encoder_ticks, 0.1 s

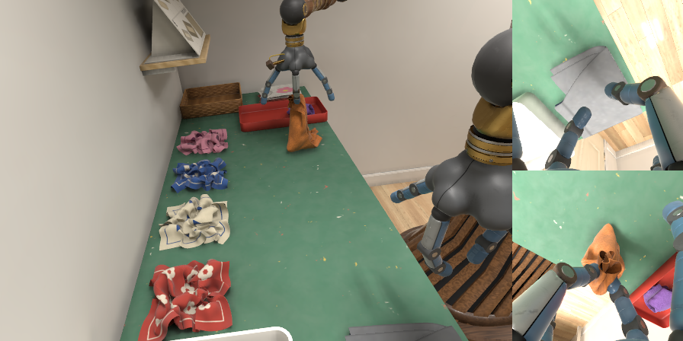R joints 55 71 -99 112 69 -89 159, 608 -232 220, 0 0 -100, -18 -98 0, 1, tips 0 -5 178, 116 0 177, 6 15 177, -116 0 177. L joints 94 65 -93 113 66 -97 32, 502 555 238, 0 0 -100, -97 -24 0, 35, tips 0 27 179, 146 0 157, 0 -27 179, -146 0 158. Torso joints 478. Base. Camera 788 893 644, -1 -85 -52, -99 7 -10
2677,2853,925,3321,2831,1031,3853,1,0,-5,178,116,0,177,6,15,177,-116,0,177,3114,2790,995,3335,2799,942,2418,35,0,27,179,146,0,157,0,-27,179,-146,0,158,478,0,0,2048

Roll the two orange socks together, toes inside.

2672,2852,924,3318,2829,1033,3845,0,0,13,165,115,0,177,0,-10,160,-116,0,177,3114,2790,996,3335,2799,942,2417,35,0,27,179,146,0,158,0,-27,179,-146,0,158,478,0,0,2048
